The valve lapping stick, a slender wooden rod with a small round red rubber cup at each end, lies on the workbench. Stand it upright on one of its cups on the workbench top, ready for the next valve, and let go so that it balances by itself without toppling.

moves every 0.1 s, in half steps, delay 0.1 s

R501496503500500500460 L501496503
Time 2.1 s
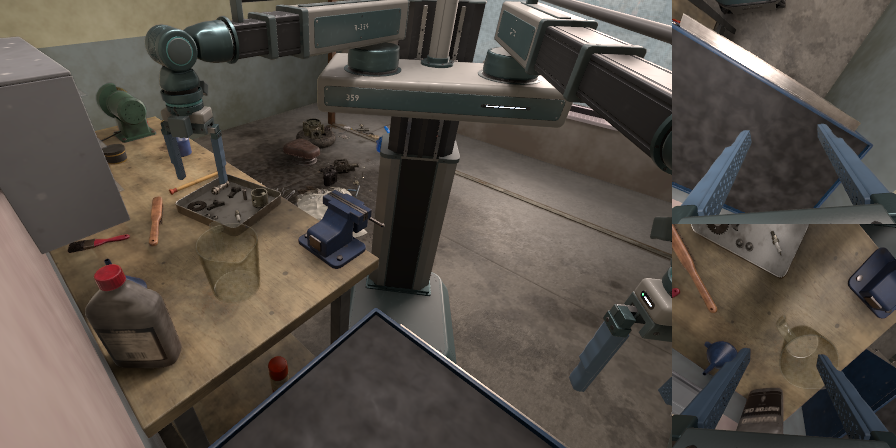C537 R434597413500600500599500487080e451534430 L580597304500600500599500485080e585534329

R494496515497502501460 L502496511
R486496533495506502460 L504496523
R474496559492510504500 L506496541
R464496581487512506500 L510496555
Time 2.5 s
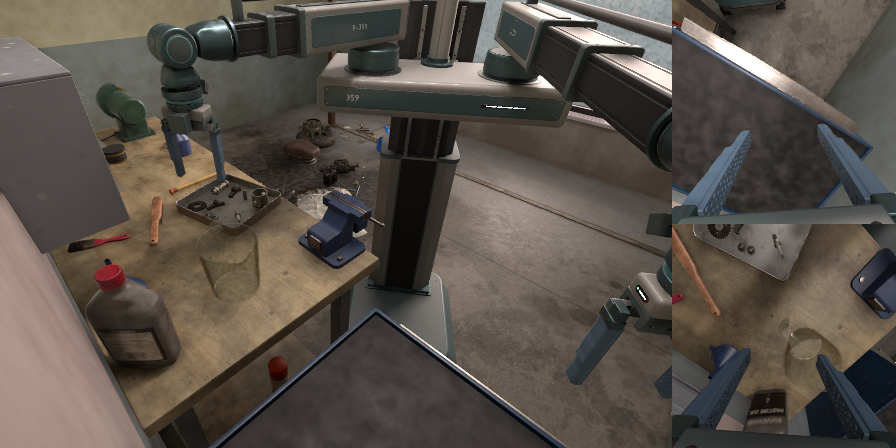C537 R431597417499600498599500484072e450534434 L581597307500600500599500485080e585534331

R457494593486514508471 L511496564
R458494597486516508500 L510496565
R457494595486516508500 L511498564
R457492595486516508500 L511498564
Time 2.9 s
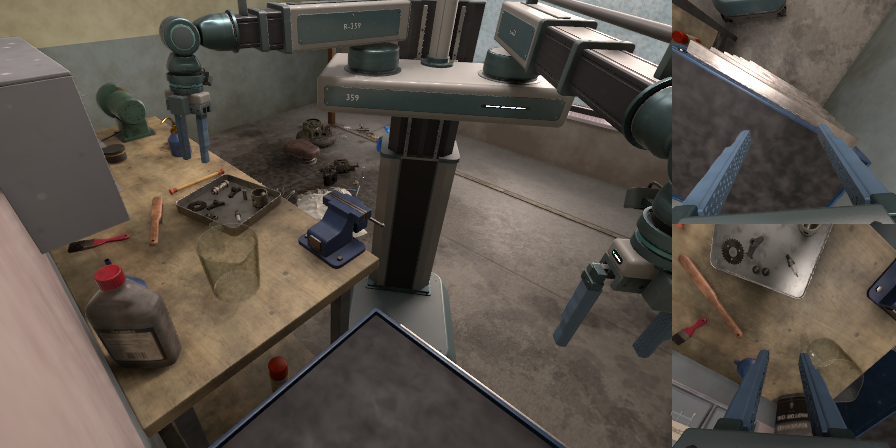C537 R422596436494599488596503473036e448534453 L583597320500600500599500486080e587534343

R454490596486516508500 L511496564
R455490599486516508500 L511496564
R455490599486516508500 L511498564
R455490599486516508500 L511498564
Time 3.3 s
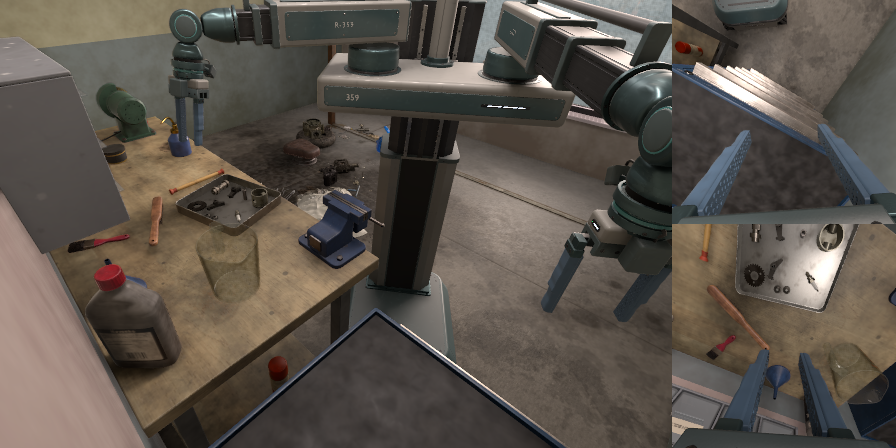C537 R413595455487597479592504462036e444534474 L585597333500600500599500485080e589534356

R453488598487516506500 L511498564
R453486600486516508500 L511498564
R453486600486516508500 L511498564
R454484600486516508500 L511498564
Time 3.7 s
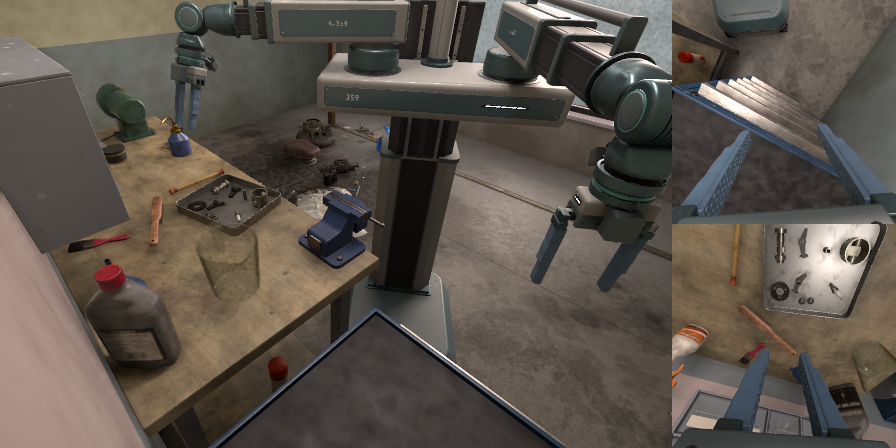C537 R402593476480593471587504451036e440534493 L586597346500600500599500485080e591534369

R455484599486518508500 L511498564
R455484599486518508500 L511498564
R457484595487516506500 L511498562
R458484591487514506500 L511498557
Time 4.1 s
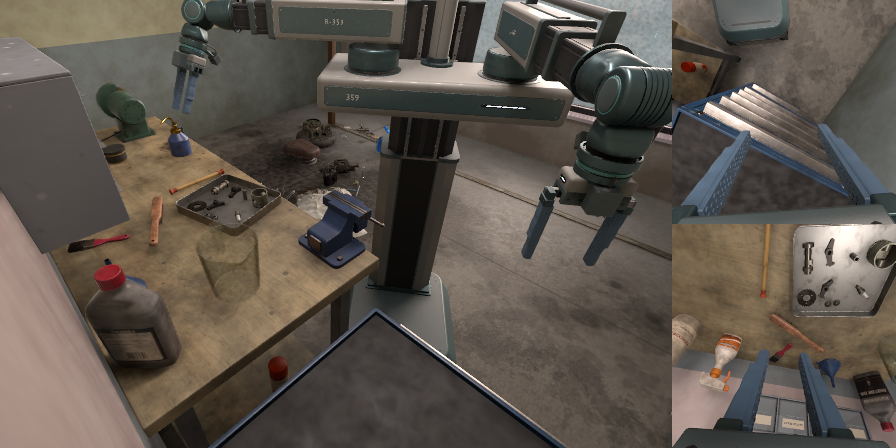C537 R393590496471589464580502441036e436534513 L588597359500600500599500485080e592534382

R466486575490512505500 L509498546
R476488555492510504500 L507498534
R486492533497506503500 L506498519
L504498508
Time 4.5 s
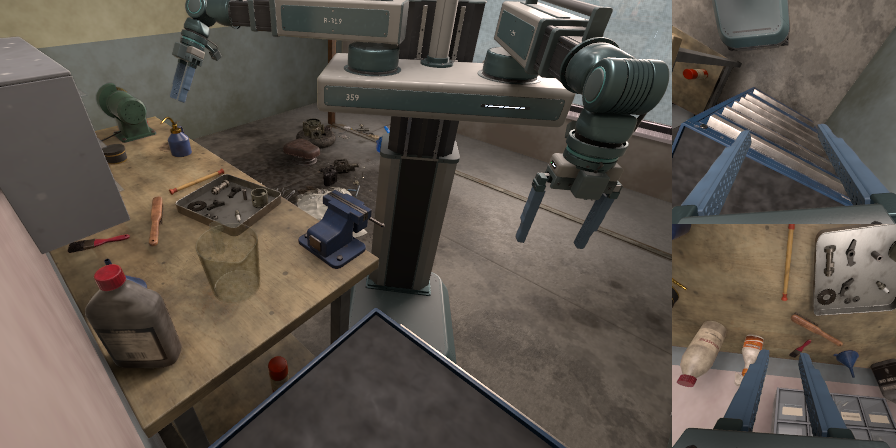C537 R386587510466585460576500434036e431534528 L590597368500600500599500485080e594534392

hold
R503498499500500500500
hold
R502500501 L502500501
R502506501e500510500 L502508501e500510500
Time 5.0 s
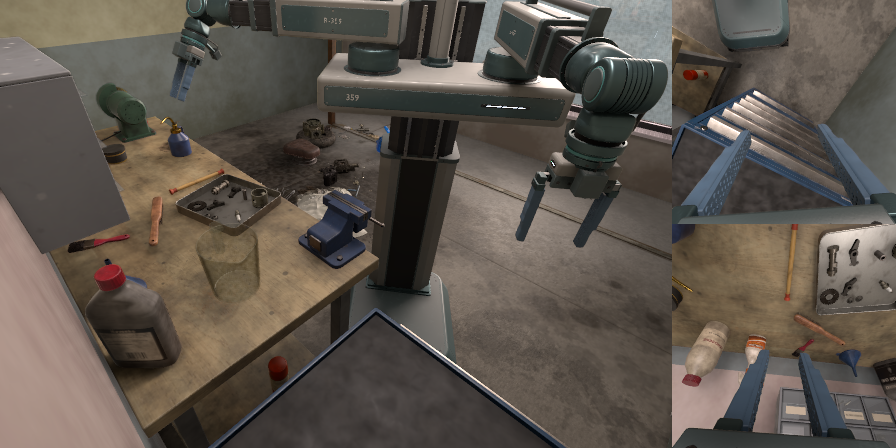C537 R385587511465585460575500434036e431534529 L590597368500600500599500485080e594534393

R502516501e500520500 L502518501e500520500
R502528501e500530500 L502528501e500530500
R502536501e498538499 L500538500e500538500
R500546500e497544497 L500546500e500544500
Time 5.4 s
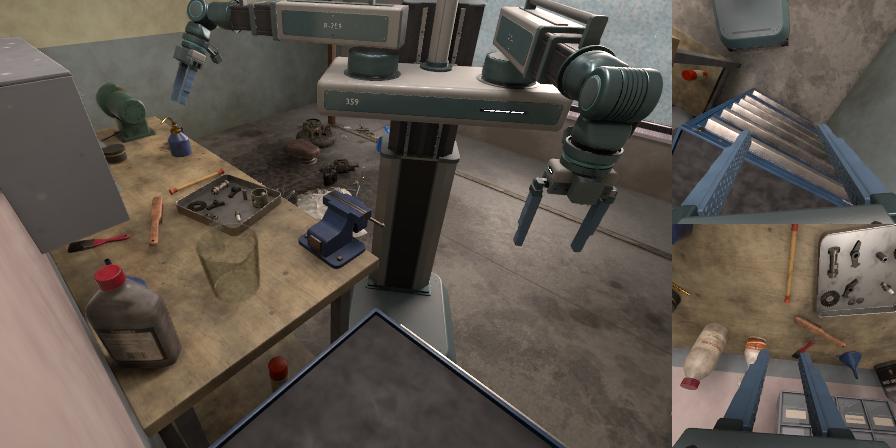C537 R385591511465585460575500434036e431537529 L590600368500600500599500485080e594537393

R500554500e495546496 L502554501e500546500
R503558499e494546493 L502560501e500546500
R503552499e499546497 L502556501e500546500
R502552501e500546500 L502558501e500546500
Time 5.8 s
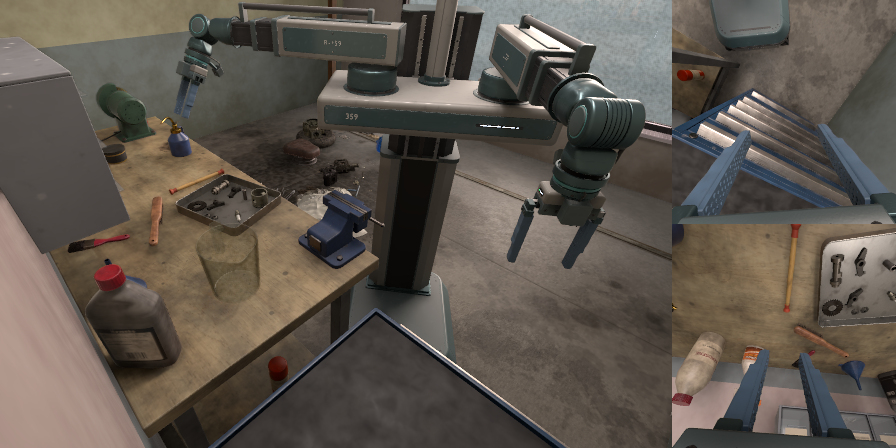C537 R385601511466586461575500434036e430547528 L590610368500600500599500485080e594547393

R501550503e499546502 L502556501e500546500
R502552501e498546499 L502558501e500546500
R502552501e498546499 L502558501e500546500
R502552501e498546499 L502558501e500546500
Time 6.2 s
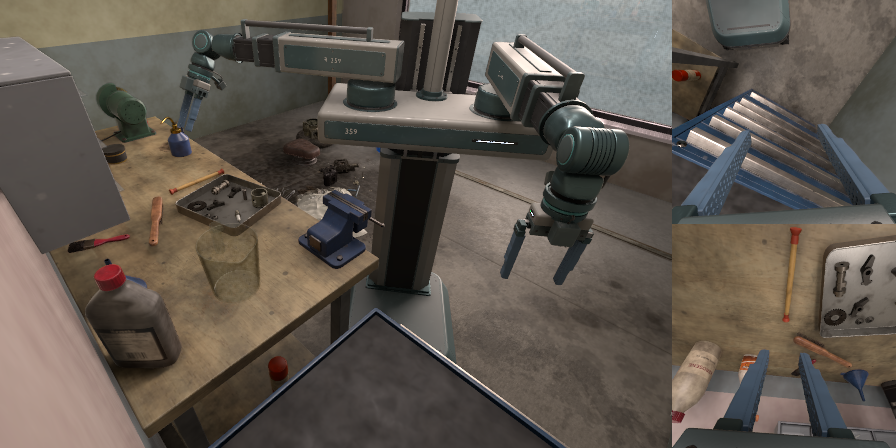C537 R385611511466586461575500434036e430557528 L590620368500600500599500485080e594557393

R502552501e498546499 L500558500e500546500
R502552501e498546499 L500558500e500546500
R500550500e498546499 L502558501e500546500
R500554500e498546499 L502560501e500546500
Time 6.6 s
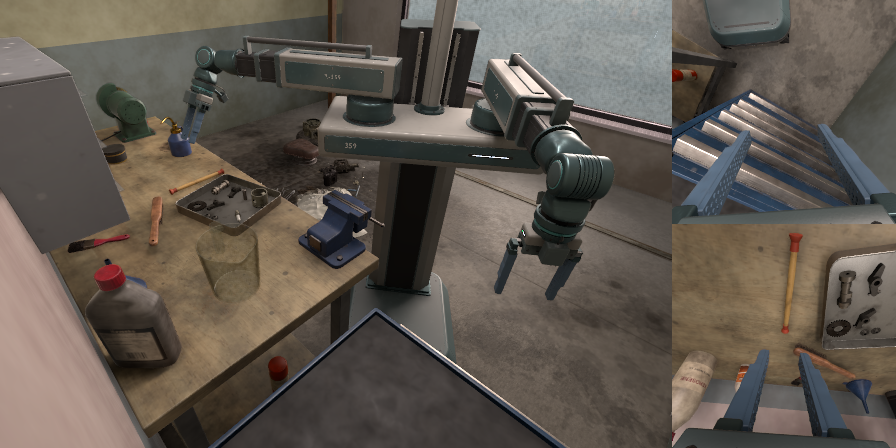C537 R385621511466586461575500434036e430567528 L590630368500600500599500485080e594567393

R502552501e498546499 L503558499e500546500
R502552501e500546500 L501558498e500546500
R502552501e500546500 L502558501e500546500
R502552501e500546500 L502558501e499546502
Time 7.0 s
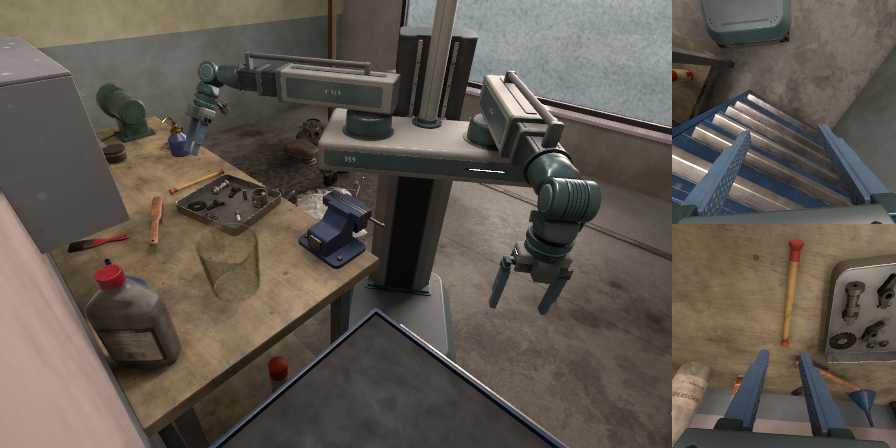C537 R385631511466586461575500434036e430577528 L590640368500600500599500485080e594577393

R502552501e500546500 L502558501e500546500
R502552501e500546500 L502558501e500546500
R502550501e500546500 L502556501e500546500
R502546501e502546501 L500552500e500546500
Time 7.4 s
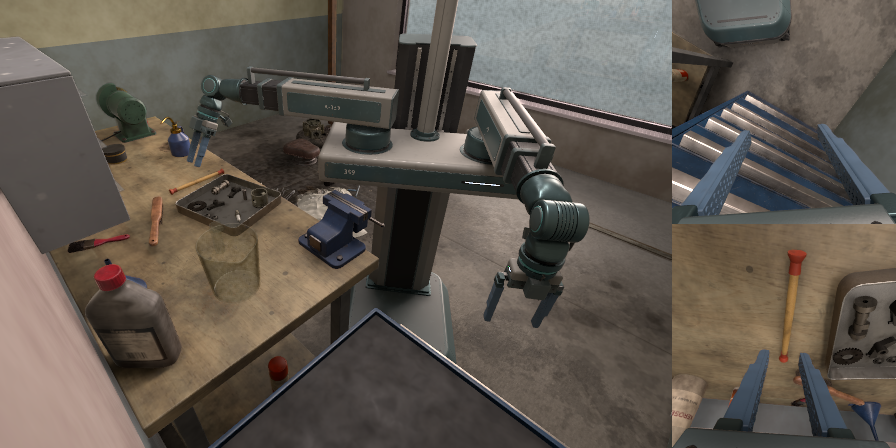C537 R385641511466586461575500434036e430587528 L590650368500600500599500485080e594587393

R500538500e505544504 L500544500e500544500
R500526500e503532503 L500530500e500532500
R502512501e502516501 L502514501e500516500
L502502501
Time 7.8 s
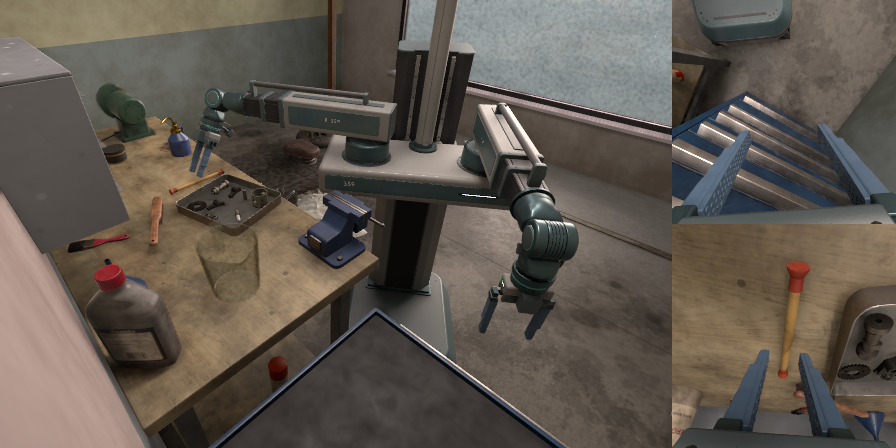C537 R385649511465585460575500434036e431596529 L590659368500600500599500485080e594596393

hold
hold
hold
R501506496506500496496
R500516494512500490493
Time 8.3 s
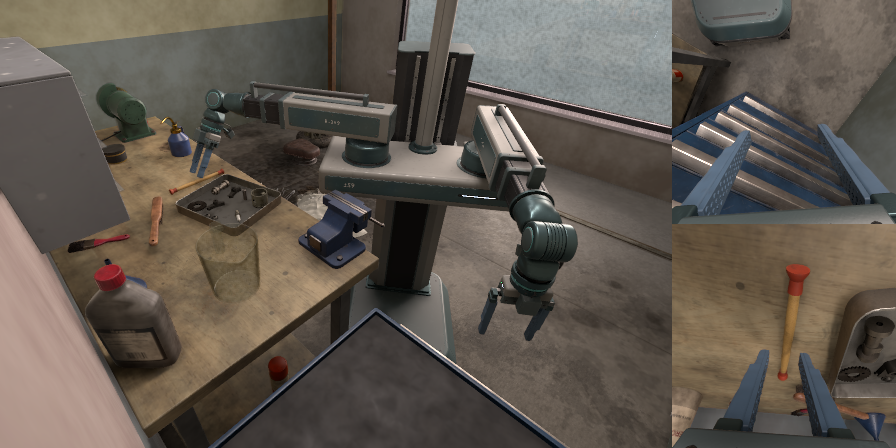C537 R385650511465585460575500434036e431596529 L590659368500600500599500485080e594596393

R500524494519500484500
R501526496522500480489
R503520499520500482500
R502512501514500486500
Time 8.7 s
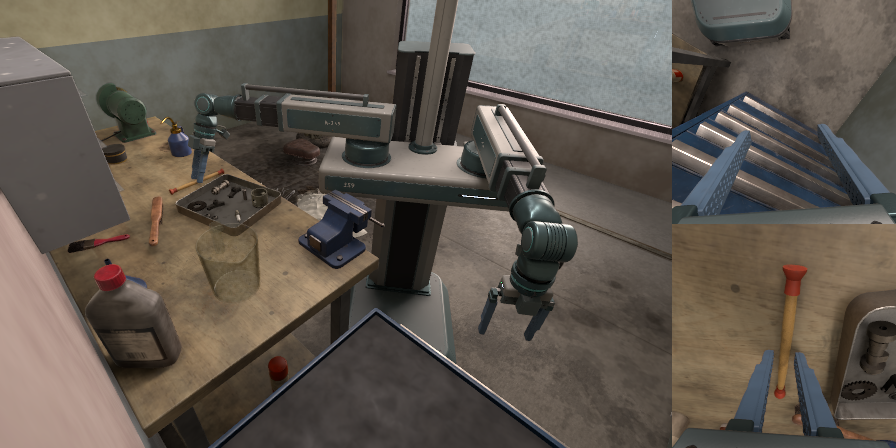C537 R385655510476593473575500434025e425596523 L590659368500600500599500485080e594596393

R502504501
R502500501503500499500
R502498501
R502498501500500500484
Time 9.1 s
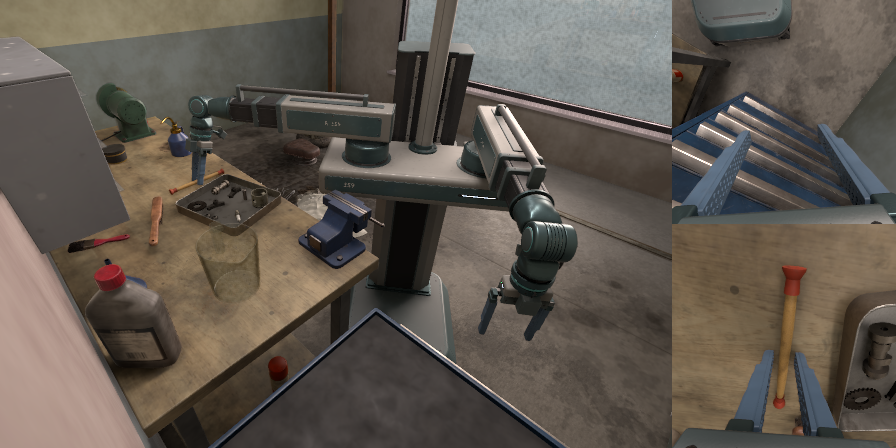C537 R385656510480595477575500434025e422596520 L590659368500600500599500485080e594596393

hold
hold
hold
R500498500
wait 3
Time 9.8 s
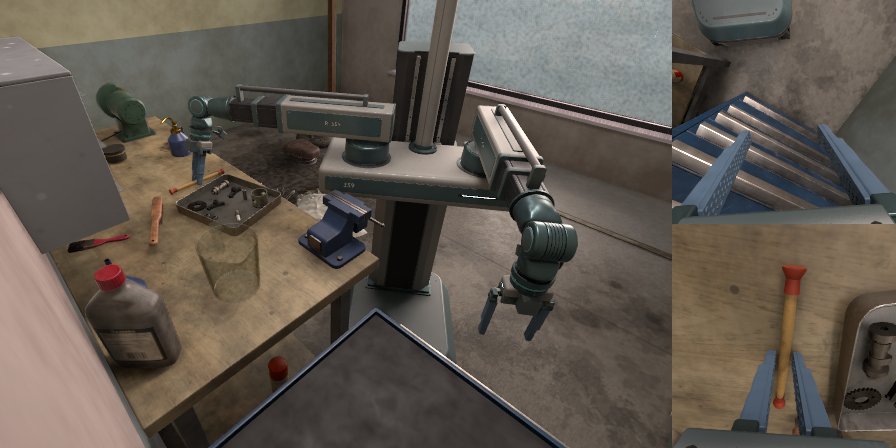C537 R385656510480595477575500434012e422596520 L590659368500600500599500485080e594596393

hold
hold
R502498501500500500497
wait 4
R504498501
hold
hold
hold
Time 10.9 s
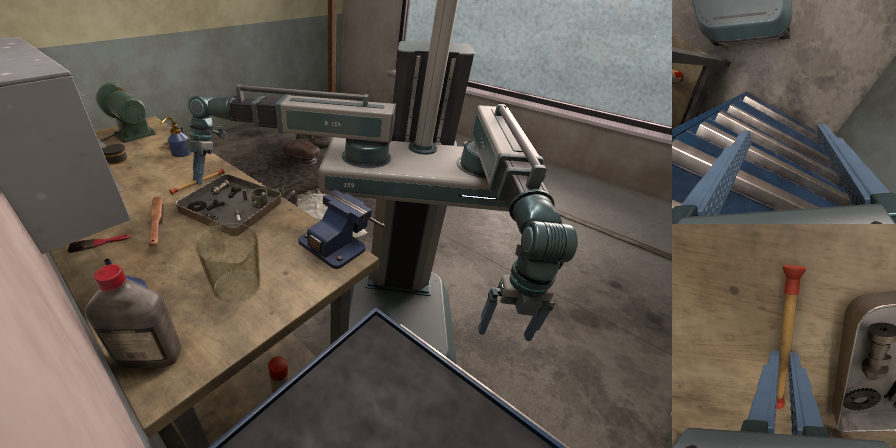C537 R386656510480595477575500434011e422596520 L590659368500600500599500485080e594596393

R500498500506498507500
R500496500513498516500
R500494500520498522500
R502490501525500524500
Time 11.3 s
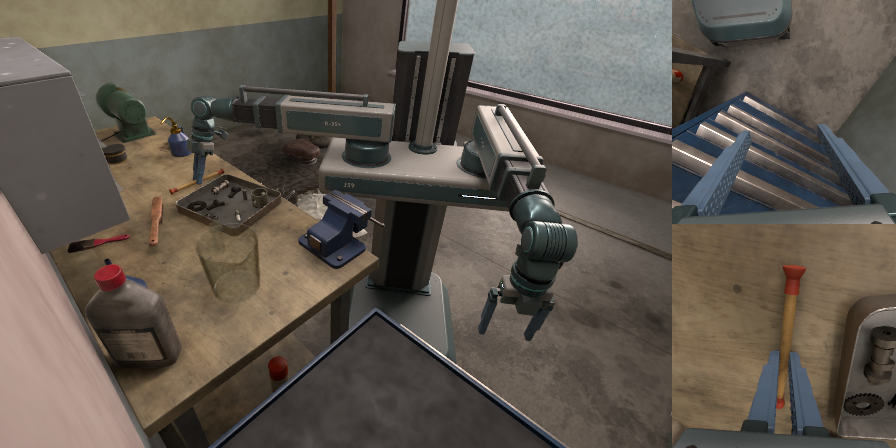C537 R385656510474595483575509435011e425596518 L590659368500600500599500485080e594596393

R502486501529500526500
R500480500529500526500
R499476502530498524500
R501474503533498521500
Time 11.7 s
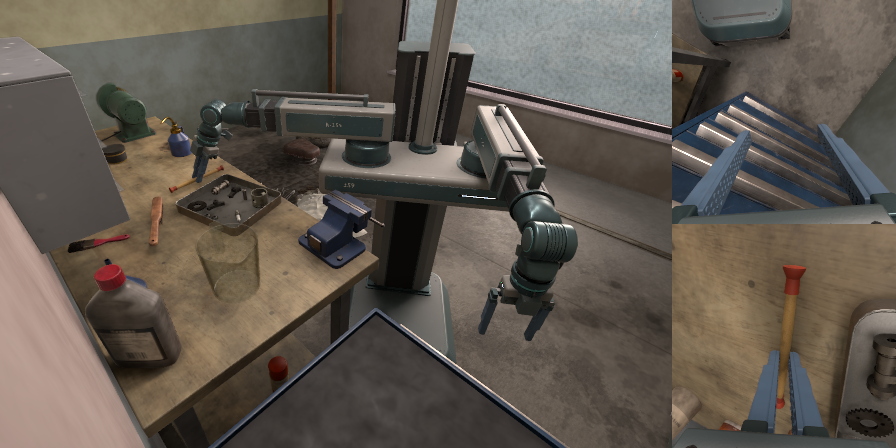C537 R385653510457590501572535440011e435596509 L590659368500600500599500485080e594596393

R502472501534498519500
R502468501534496517500
R501468503536494513500
R503466503537494509500
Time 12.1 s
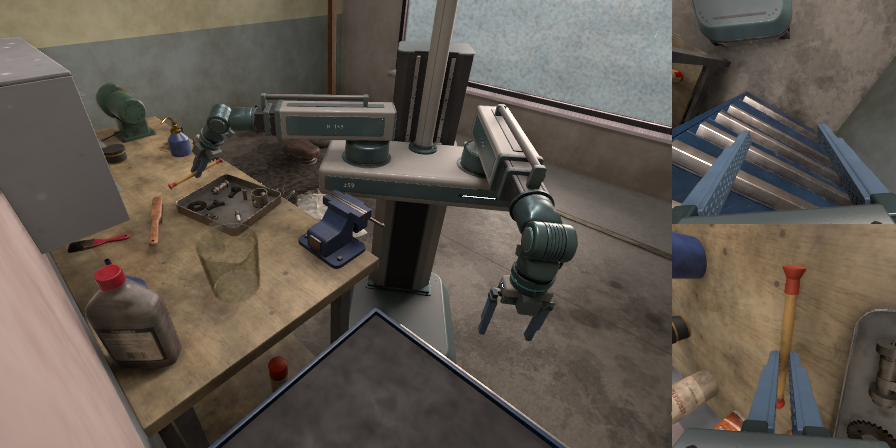C537 R386648510446581521567557453011e443596499 L590659368500600500599500485080e594596393

R503468503537494505500
R504468506537494503500
R505470508537494497500
R508472507536494494500
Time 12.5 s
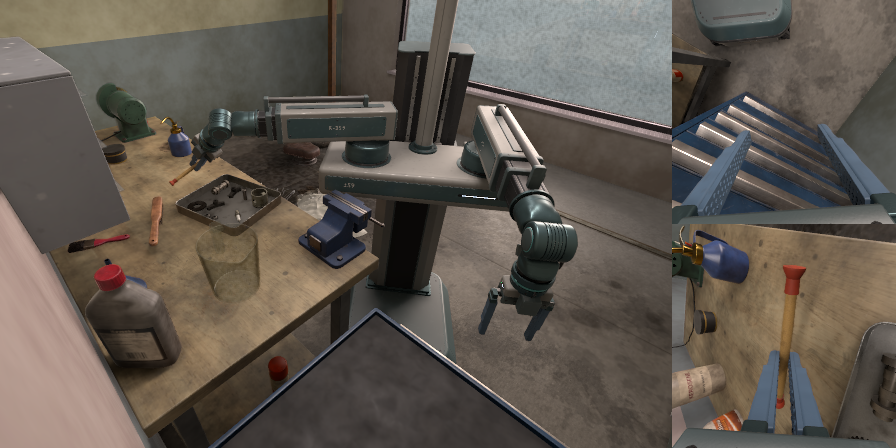C537 R386641511442571539567569473011e446596491 L590659368500600500599500485080e594596393

R508476507536494490500
R509476510535494485500
R508478512534494483500
R510480512532496482500
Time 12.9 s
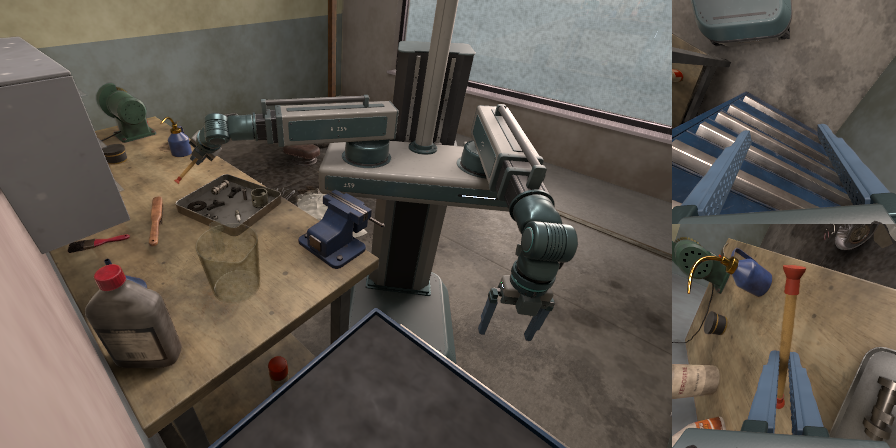C537 R388637513446564554574567494011e446596485 L590659368500600500599500485080e594596393

R510480512531496479500
R510480512532498478500
R511478510531500475500
R511478510529500474500
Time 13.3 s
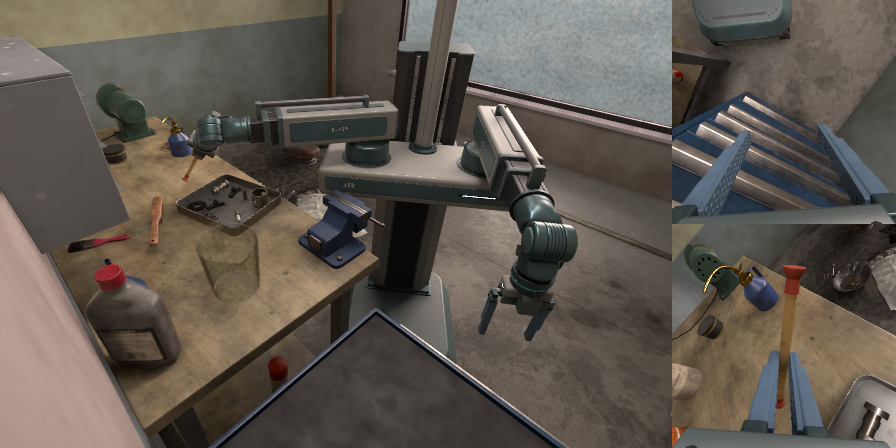C537 R389633515454558567583554510011e443596481 L590659368500600500599500485080e594596393

R510476512529502474500
R510474512528502476500
R509470510528504476500
R509468510529506474500
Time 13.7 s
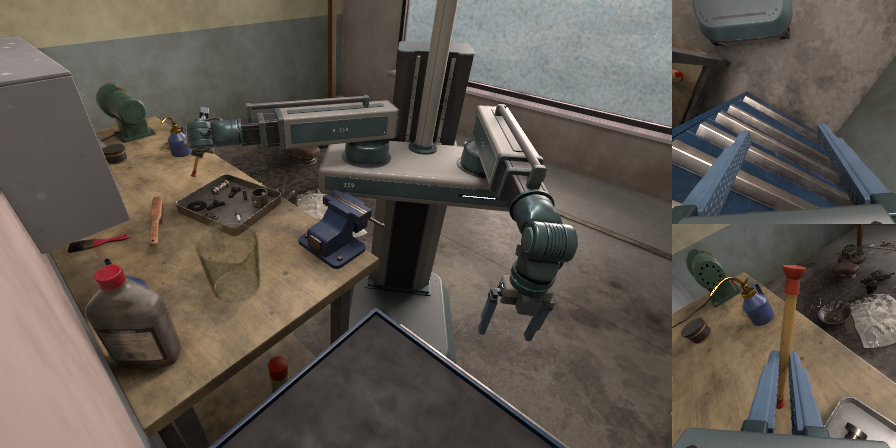C537 R391628518464551579592535519011e438596476 L590659368500600500599500485080e594596393

R508464507527506474500
R508462507527506474500
R506460507526508476500
R505460504525508479500
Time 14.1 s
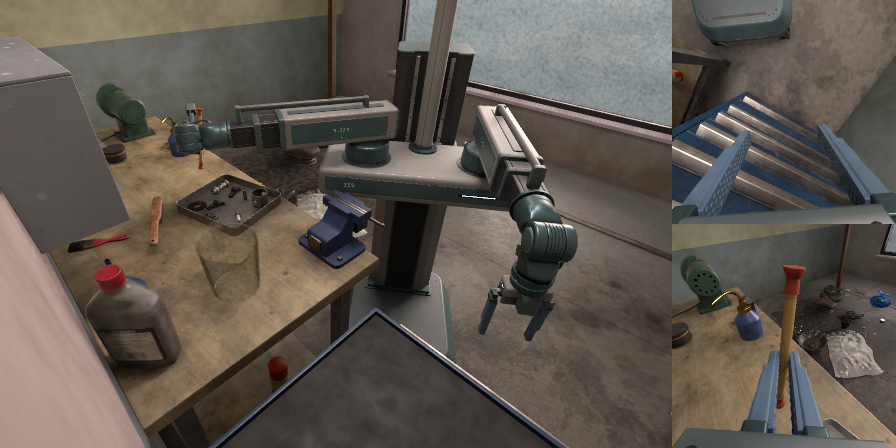C537 R393621519477539589597513519010e432596472 L590659368500600500599500485080e594596393

R503466503519506484500
R503474503513504488500
R501484503
R500492500503502499500
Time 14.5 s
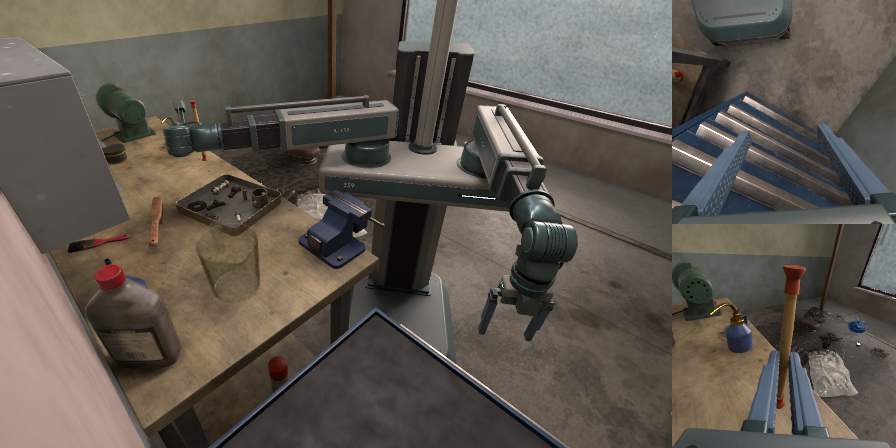C537 R393616520484530594599500517010e426596469 L590659368500600500599500485080e594596393

R502496501
hold
hold
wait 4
R501502503 L502504501
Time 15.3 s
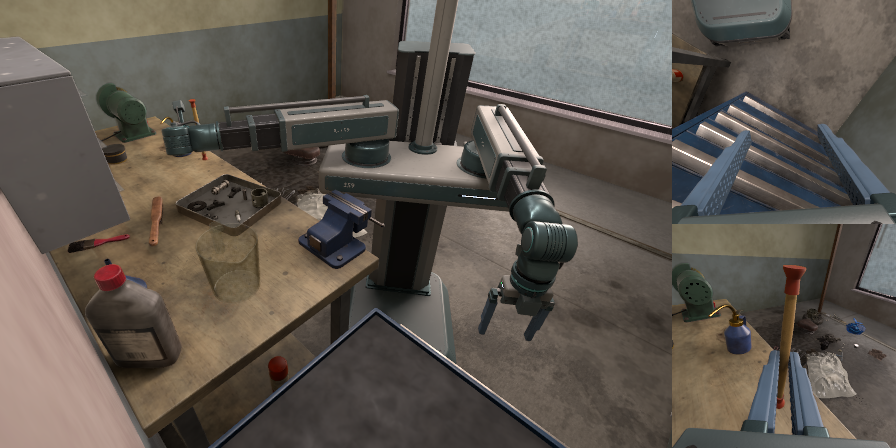C537 R393615519485530594599500516010e426596469 L590659368500600500599500485080e594596393

R501514503e502518501 L502516501e500518500
R502530501e502534501 L502532501e500534500
R502546501e502542501 L500546500e500542500
R502556501e501546503 L500556500e500546500
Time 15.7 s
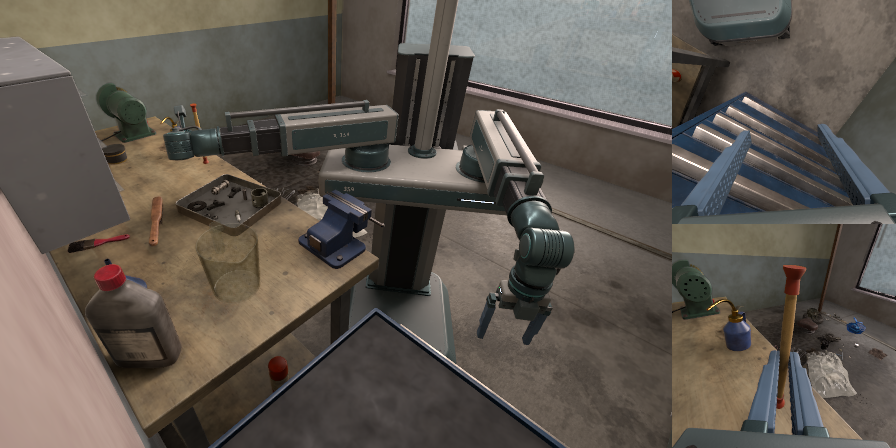C537 R393620520485530594599500516010e426600469 L590664368500600500599500485080e594600393

R502556501e501546503 L502558501e500546500
R502552501e502546501 L502558501e500546500
R502546501e502546501 L502554501e500546500
R500534500e501546498 L499544502e499546502
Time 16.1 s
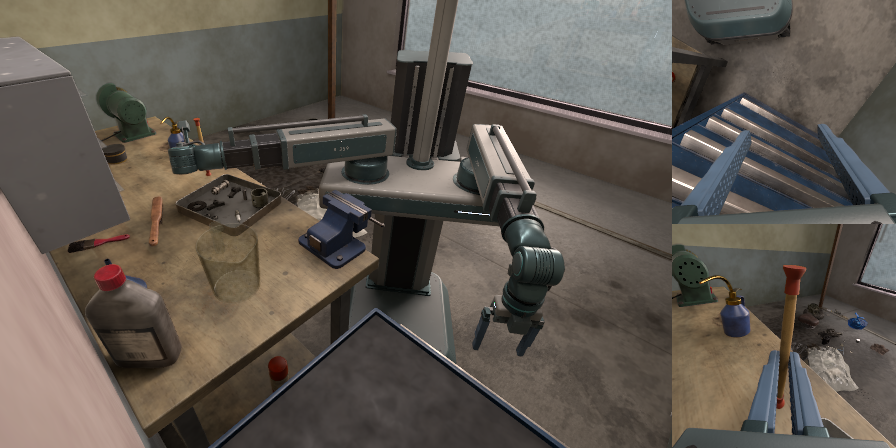C537 R393631520485531594599500516010e426610469 L590674368500600500599500485080e594610393

R500516500
L502506501
L502496501
hold
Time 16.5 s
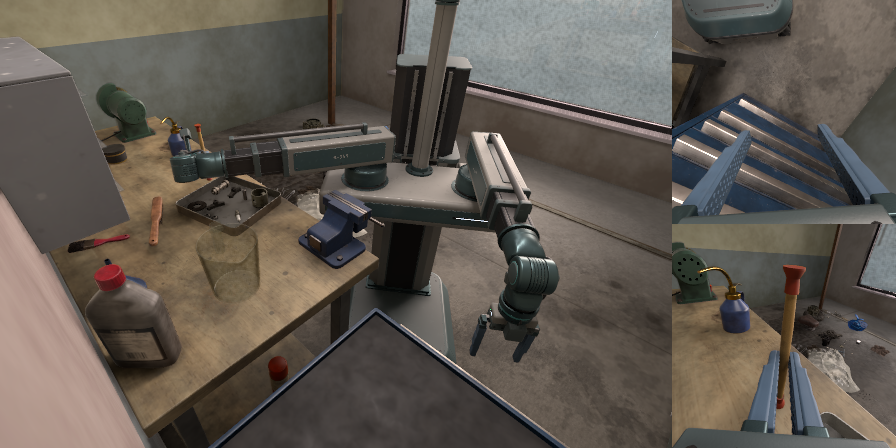C537 R393635519485529594599500516011e426616469 L590678368500600500599500485080e594616393

hold
R502500501
R502502501 L502502501
R502504501 L502504501
hold
R501504503
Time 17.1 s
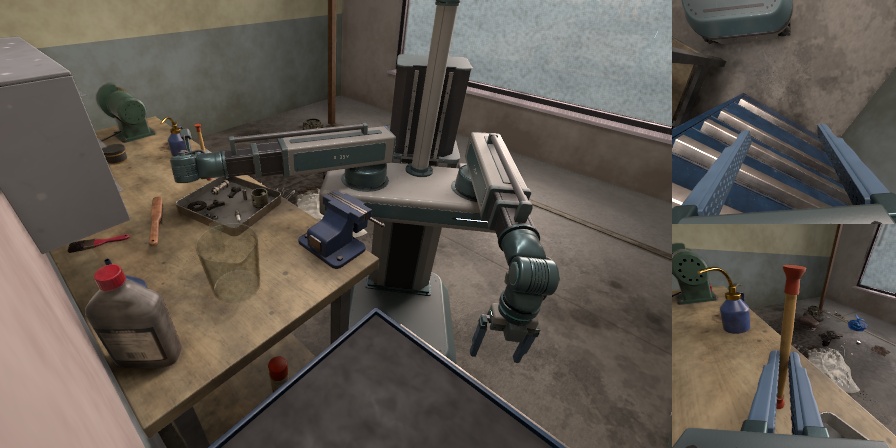C537 R393635519485529594599500516011e426616468 L590679368500600500599500485080e594616393

hold
hold
R501504503498500499523
hold
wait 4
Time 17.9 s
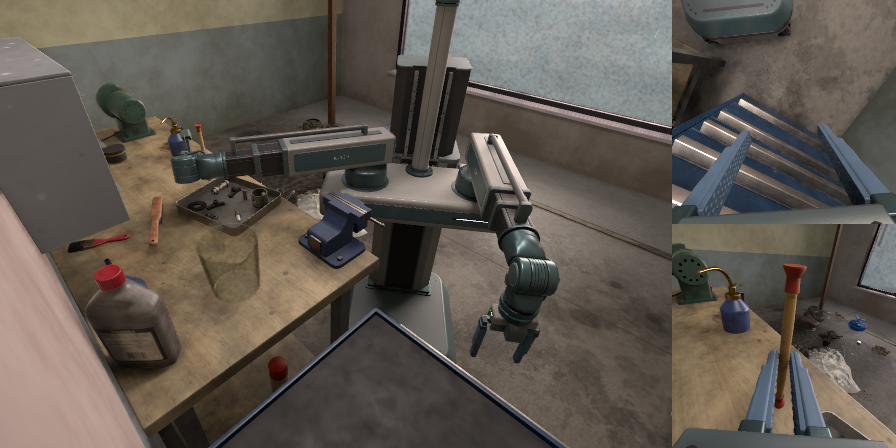C537 R393635519485529594599501516020e426617468 L590679368500600500599500485080e594617393

hold
hold
R502498494500500500540
R504498472500500500540
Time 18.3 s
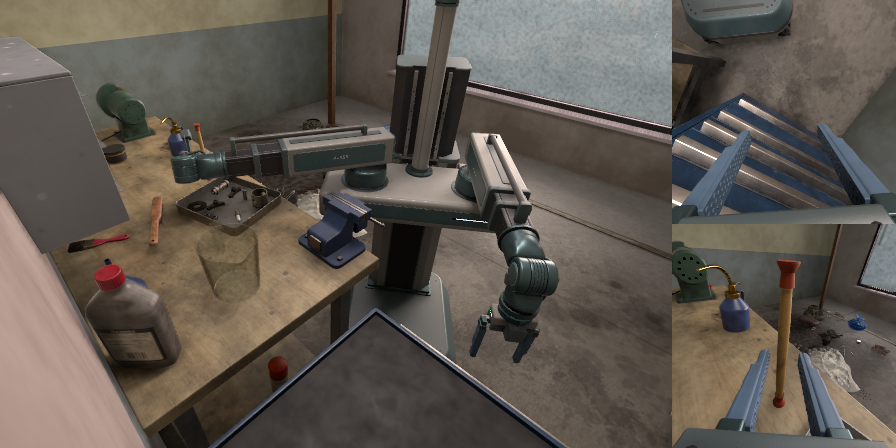C537 R393635520485530594599500516034e426616469 L590679368500600500599500485080e594616393

R502498443500500500532
R485498418 L500498500
R470498412
R465498432
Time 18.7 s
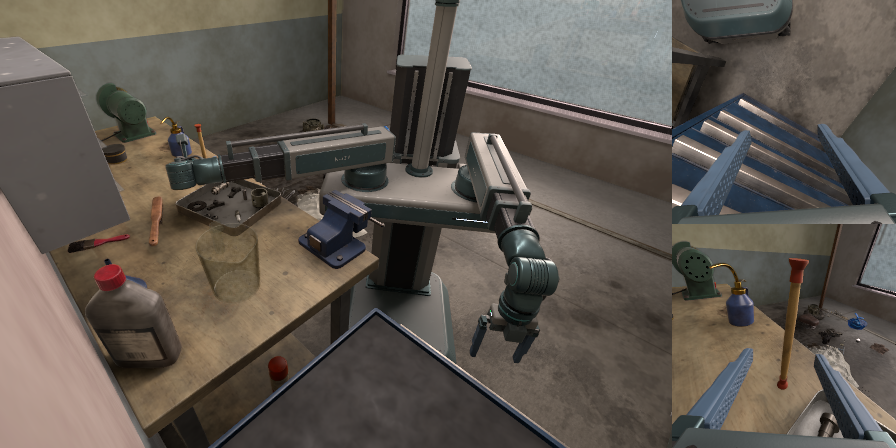C537 R392635509485530594599500516074e425616460 L590679368500600500599500485080e594616393

R472498460
R487498484
R497498497
hold
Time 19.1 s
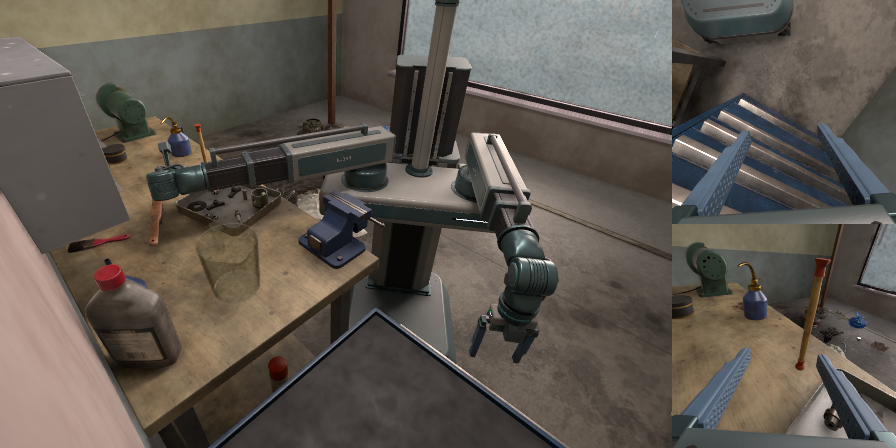C537 R387635499485530594599500516080e418616451 L590679368500600500599500485080e594616393

hold
hold
hold
hold
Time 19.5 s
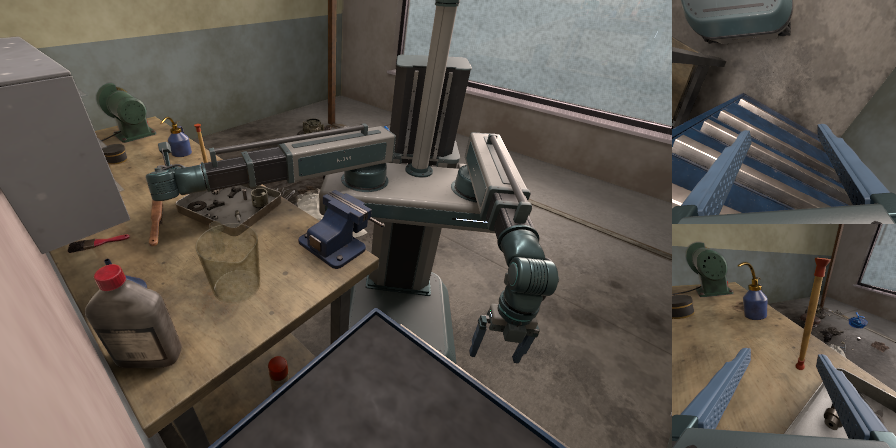C537 R387635499485530594599500516080e418616451 L590679368500600500599500485080e594616393

hold
hold
hold
hold
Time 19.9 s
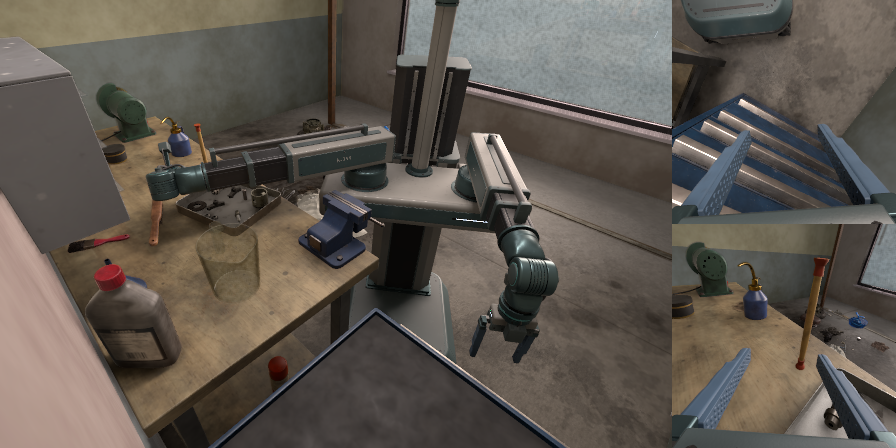C537 R387635499485530594599500516080e418616451 L590679368500600500599500486080e594616393

hold
hold
hold
hold
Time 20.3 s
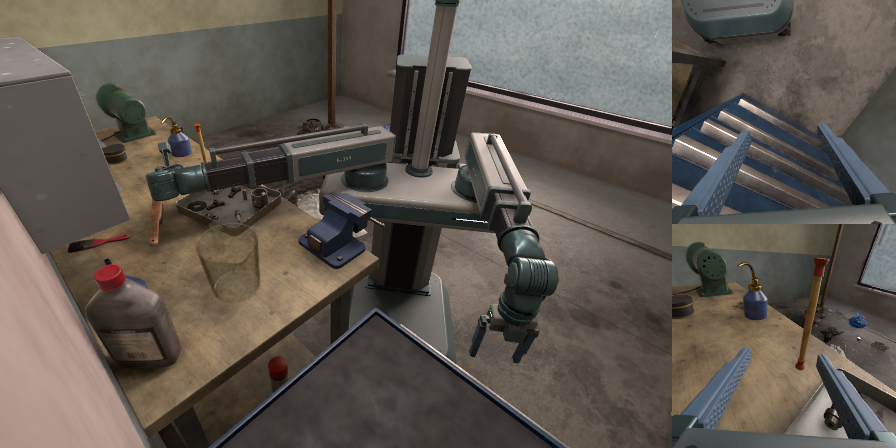C537 R387635499485530594599500516080e418616451 L590679368500600500599500485080e594616393

hold
hold
hold
hold
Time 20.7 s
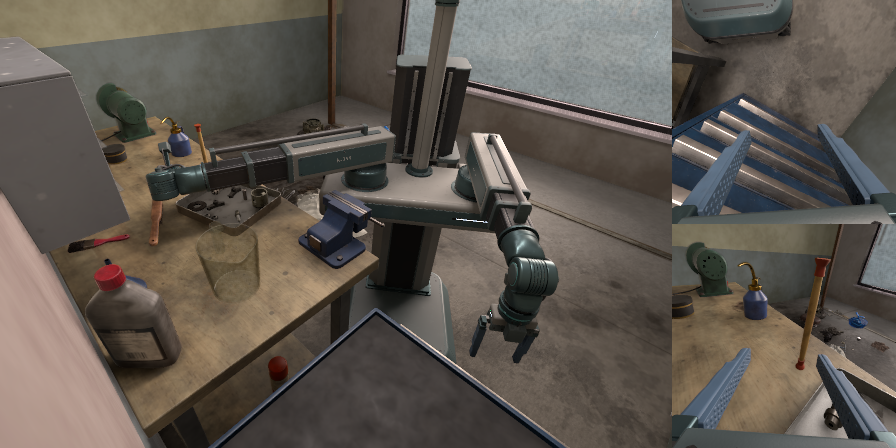C537 R387635499485530594599500516080e418616451 L590679368500600500599500485080e594616393

done
